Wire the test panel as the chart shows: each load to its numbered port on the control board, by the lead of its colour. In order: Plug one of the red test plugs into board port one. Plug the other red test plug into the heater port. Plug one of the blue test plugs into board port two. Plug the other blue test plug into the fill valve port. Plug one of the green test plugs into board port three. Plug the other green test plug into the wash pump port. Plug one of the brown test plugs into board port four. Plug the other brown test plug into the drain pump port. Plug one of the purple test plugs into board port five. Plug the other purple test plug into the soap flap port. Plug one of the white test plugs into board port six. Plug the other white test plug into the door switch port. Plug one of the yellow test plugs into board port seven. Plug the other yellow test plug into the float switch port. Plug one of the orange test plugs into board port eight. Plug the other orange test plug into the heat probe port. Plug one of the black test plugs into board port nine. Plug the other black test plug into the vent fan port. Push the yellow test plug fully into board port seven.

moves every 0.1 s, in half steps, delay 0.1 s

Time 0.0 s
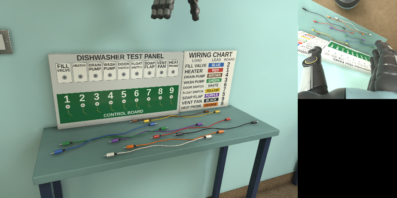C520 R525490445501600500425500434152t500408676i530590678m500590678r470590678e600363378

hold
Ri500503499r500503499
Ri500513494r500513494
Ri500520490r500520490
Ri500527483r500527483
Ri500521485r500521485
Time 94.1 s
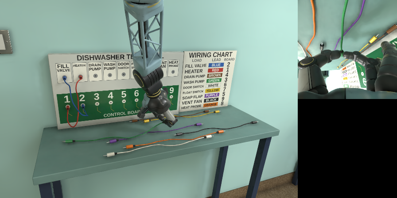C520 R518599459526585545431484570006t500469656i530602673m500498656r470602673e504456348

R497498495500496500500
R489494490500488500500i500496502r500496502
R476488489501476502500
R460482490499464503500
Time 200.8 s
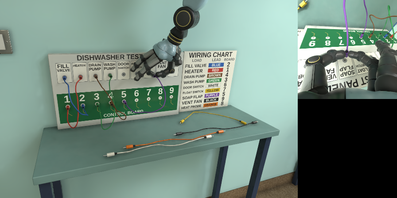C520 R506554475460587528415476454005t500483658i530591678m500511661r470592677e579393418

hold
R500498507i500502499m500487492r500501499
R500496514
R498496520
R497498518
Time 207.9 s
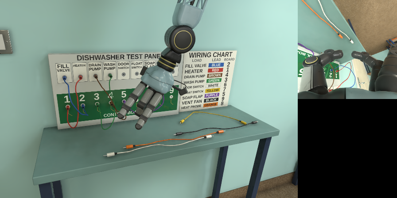C520 R491577408463592491485485402022t500476658i530625657m500521660r470624657e557407417

R426564447504444491500e486612582
R428560465503450493500e489618576
R433554483503458493500e492614566
R444544509502470496500
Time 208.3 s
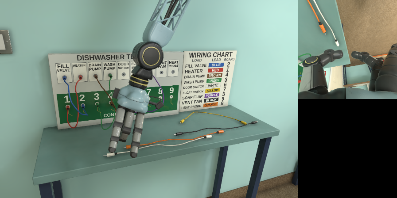C520 R475590397475595482523488403022t500476658i530625657m500521660r470624657e554431432

R459532528502482499500
R474522533501492502500
R482514528501496502500
R491506520
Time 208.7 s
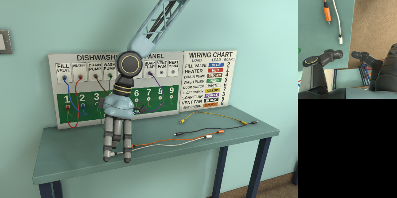C520 R467597402478596480535488407022t500476658i530625657m500521660r470624657e555444439

R496504512
hold
hold
hold
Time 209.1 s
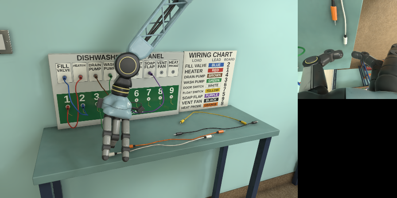C520 R466597405478596480535489407022t500476658i530625657m500521660r470624657e556445440

hold
R504508502499502506500
R508520505497502514500
R517534508495502522500
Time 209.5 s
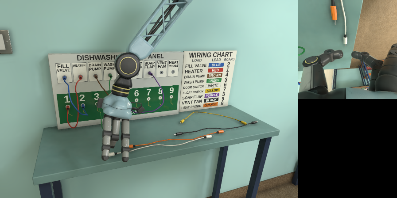C520 R466599405476595480535489407022t500476658i530625657m500521660r470624657e557445441

R520542509493502530500
R519540507494500528500
R515536505495500522500
R509528504
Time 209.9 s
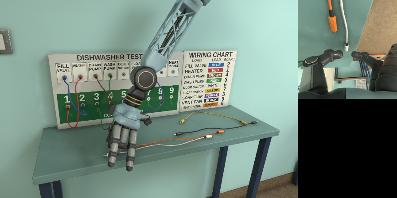C520 R469606406459588476536491407022t500476658i530625657m500521660r470624657e559450444

R503522501499500506500t500502500m500498500
R498516501t500505500m500495500
R500512500m500495500
Rm500495500
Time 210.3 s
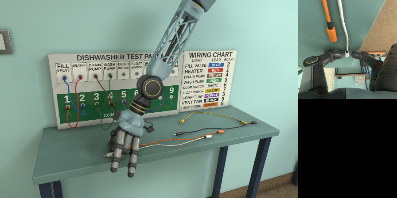C520 R470610407455586475536492407016t500479657i530625657m500518660r470624657e558452444

Rt500502501m500495500
Rt500502501m500495500
Rt500503501m500495500
R502508496t500503501m500498500
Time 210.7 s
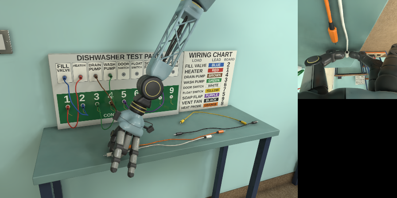C520 R470610407455586475536492407008t500481657i530625657m500513660r470624657e558451443

Rt500501500m500496498r500500501
Rt500505497i500497503m500488493r500495505
Rt500502498i500495504m500492495r500493506
Rt500502500i500495504m500494497r500495504
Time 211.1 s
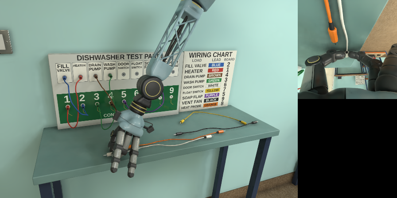C520 R470610407455586475536492407006t500482656i530623658m500512660r470622659e558452443

Rt500503500i500497503m500493497
R503500498i500495504r500497502
R502494496t500504499m500492496r500495503
R501482497t500505498i500497502m500491495r500495504
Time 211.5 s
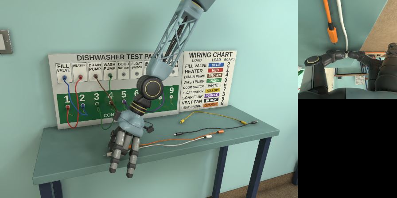C520 R470610406455586475536492407006t500482657i530617663m500511660r470617663e558451443

R500468500t500506498i500497502m500490495r500495503
R500452500t500507497i500495503r500493505
R502444499i500492505m500489494r500492505
R502462499t500508496i500492505m500487493r500492505
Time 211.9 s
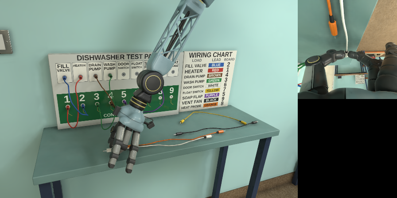C520 R470603406455586475536492407005t500482658i530612667m500511660r470610668e562445444

R500486500i500492505r500492505
Rt500509495i500492505m500486492r500492504
Rt500509496i500492504m500487493r500494503
Ri500494503r500495502
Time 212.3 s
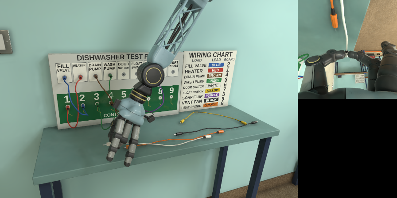C520 R470599406455586475536492407005t500482658i530603672m500511660r470601674e563444445

Ri500496502r500496502
Rt500508495i500496502
hold
hold
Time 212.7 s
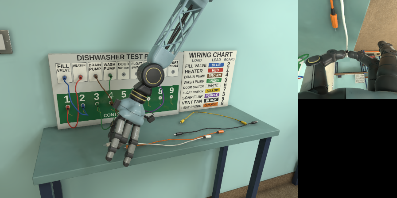C520 R470599406455586475536492407005t500483658i530596676m500511661r470595676e564444445

R502494499500502500500
R503488501500504500500
R508474502500506500500
R516460507501510497500
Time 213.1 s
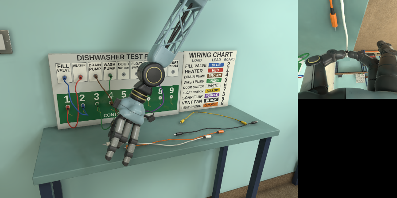C520 R471598406455586476534492406005t500483658i530595676m500511661r470595676e563440443

R527442509501516497500
R538426512500524496500t500510494m500484491
R547416518498528497500t500512492m500481488
R558412525498532497500t500514491m500478486e537394450
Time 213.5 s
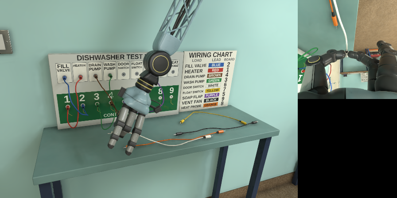C520 R477585409454587482521491403005t500483658i530595676m500511661r470595676e563419431

R570414532497536495500t500516490m500476484e550396452
R578416538495540496500t500517489i500501499m500474482r500501500e557402452
R585424545496540498500
R594436552496540498500t500518488m500473481
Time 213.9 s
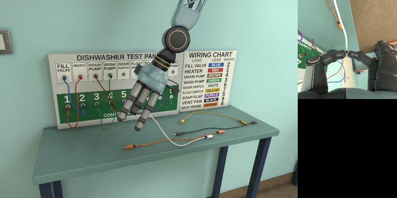C520 R492567416452587493493488401005t500483658i530595676m500511661r470596676e574398421

R598446559494542499500
R601456562494542499500
R603468565496540498500i500499501
R602480568496538498500
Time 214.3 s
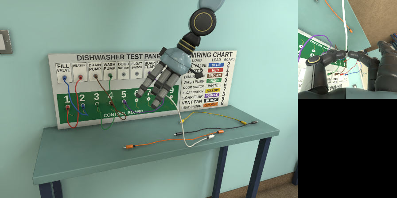C520 R510557427452588503467485407005t500483658i530596676m500511661r470596676e585388417

R601492571496538498500
R602504575496538500500
R597516579496536500500e549506528
R591526580497534499500e541516535
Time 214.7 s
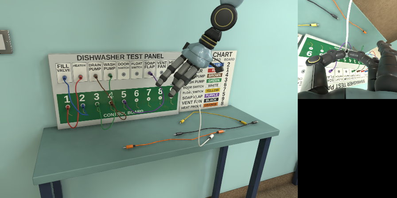C520 R534555444455588515440482422005t500483658i530595676m500511661r470596676e601384419

R578538583499532498500e522526538
R561548585499530498500e501538542
R537560585499528498500e477550545
R514570586501526497500e452560547
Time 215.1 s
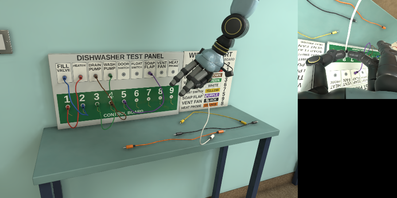C520 R548563462460589522424481438005t500483658i530595676m500511661r470596676e603392429

R485572578502522496500e431566541
R458568562502518496500e411564528
R434558542502512496500e399556509
R413542519502508496500e392544490
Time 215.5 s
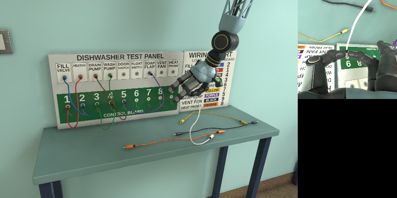C520 R545578477465590528415482450005t500483658i530595677m500511661r470596676e589406436

R397528498502506496500
R383514479
R374506468
R373504464
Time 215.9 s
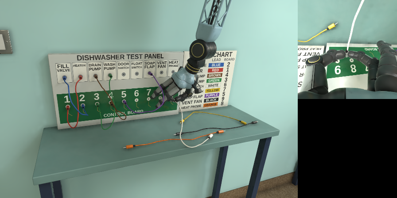C520 R524584477468590529413484453005t500483658i530595677m500511661r470596676e568411429

R384506469t500518489m500471480
R395504476
R414504483
R435506487501500502500
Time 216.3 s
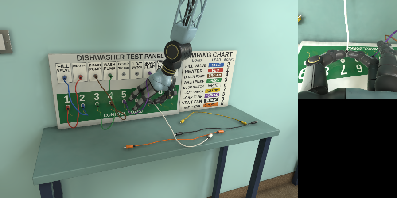C520 R500585471468590530413485453004t500483659i530595677m500511662r470596676e551415419

R456504494
R474502500t500519488m500471479
R487502501t500518488i500499500m500472480
R496502500t500515491i500497501m500477485r500498500
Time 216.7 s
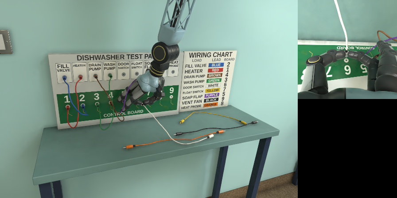C520 R492586470468590530413484453004t500483659i530595677m500511662r470596676e547418417

Rt500512493i500496502m500482489r500497501
Rt500510494i500498501m500484490r500497501
Ri500501500
Ri500502499r500500499
hold
R500498507
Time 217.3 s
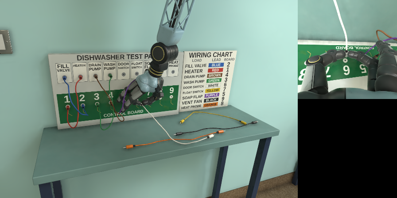C520 R492586470467590530413484453004t500483659i530593677m500511662r470592677e547418417

R499496513502500499500
R496496517503500501500
R495496515
R495498515
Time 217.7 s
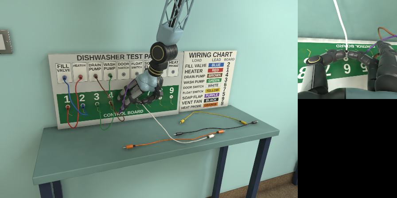C520 R491585473467589531413485453004t500483659i530593677m500511662r470593676e548418417

R494502513t500511493i500501499m500483489r500501500
R495504508t500511494m500484490
R497502507
R495498508m500483489
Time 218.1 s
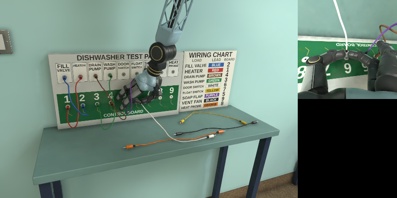C520 R490586475467589531413485453004t500483659i530594676m500511662r470594676e548419418

R493496507
R491496508t500513492m500480487
R489496509t500515491m500478485
R489496509t500516490m500475483
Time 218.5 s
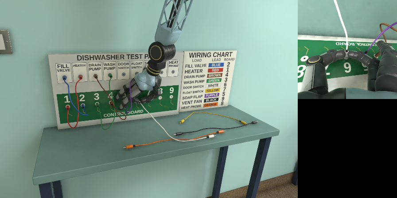C520 R489586476467589531413485453004t500483659i530594676m500511662r470594676e548419418

R493498507t500518489m500473481
Rt500519487m500471478
R493498507
hold
hold
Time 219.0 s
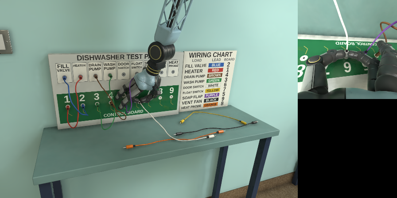C520 R489585476467589531413485453004t500483659i530594676m500511662r470594676e547419418

R494498506t500518489i500503499m500474481r500502499
R495498503t500510493i500513493m500486489r500512495
R496498498503500501500t500500497i500524485m500501496r500524486
R499502491504500502500t500497499i500521487m500507498r500524484
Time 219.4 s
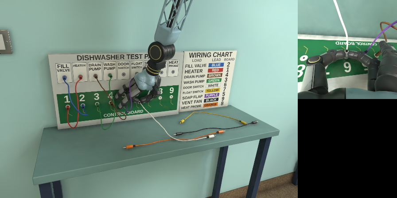C520 R489585476467589532413485453005t500483659i530607670m500511661r470607670e547419418

R503508482507500503500t500497499i500514490m500508499r500518487
R508512479507500503500t500503499i500509493m500497499
R504514481506500501500t500511495i500501500m500483493r500499501
R503512489506500501500t500502500i500504497m500500501r500501499
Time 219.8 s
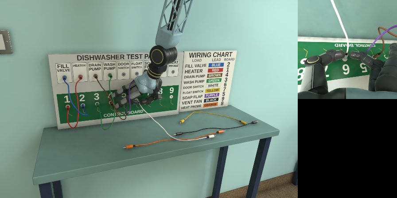C520 R490587472465587535413484453002t500484657i530623659m500510658r470623658e543420414

Rt500499501m500503502
Rt500504498i500500499m500494498r500499500
R499500503t500511494i500497502m500482490r500493505
R499498506t500516491i500494505m500476484r500492506
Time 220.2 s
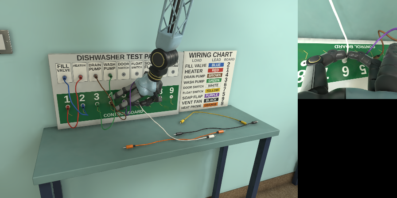C520 R490588472465586537413485452000t500486656i530619662m500508658r470620660e541421413

R498496508t500512494i500493505m500482489r500492506
R497494511t500509495i500495504m500486492r500492505
R498494515t500510495m500484491r500492505
R496494519t500509495i500502498m500485492r500494504
